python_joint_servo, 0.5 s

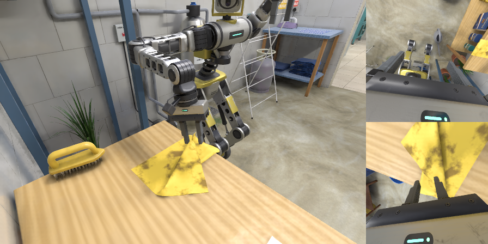R joints 100 94 -100 90 -90 75 57, 384 -566 80, 24 -1 -97, -85 -48 -21, 35. L joints 143 2 -101 74 -37 98 -109, 338 -50 372, 0 0 -100, 0 -100 0, 110. Torso joints 315. Camera 731 -903 459, -64 54 -54, 66 75 -3
right.servo_j([1.745, 1.645, -1.752, 1.563, -1.577, 1.317, 0.989])
right.gripper.move(0.035)
left.servo_j([2.494, 0.035, -1.755, 1.290, -0.649, 1.711, -1.907])
left.gripper.move(0.110)
torso.move(0.315)

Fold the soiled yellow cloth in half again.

right.servo_j([1.734, 1.251, -1.859, 0.982, -1.469, 1.360, 0.450])
right.gripper.move(0.038)
left.servo_j([2.495, 0.033, -1.754, 1.284, -0.647, 1.716, -1.909])
torso.move(0.314)
